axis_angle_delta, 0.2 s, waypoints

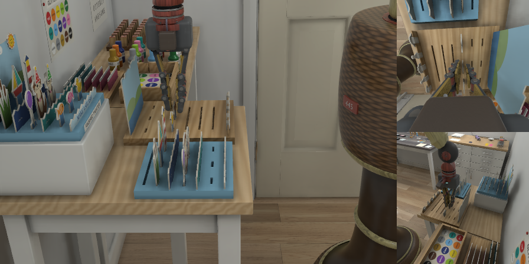R 609 -41 856, -1 0 -100, 95 -31 -1, 13. Camera 808 943 1261, -22 -87 -43, -96 26 -4

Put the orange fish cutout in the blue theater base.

position: 0.0 0.0 0.0; rotation: 0.12 -0.99 0.07 0.1; gripper: 0.0
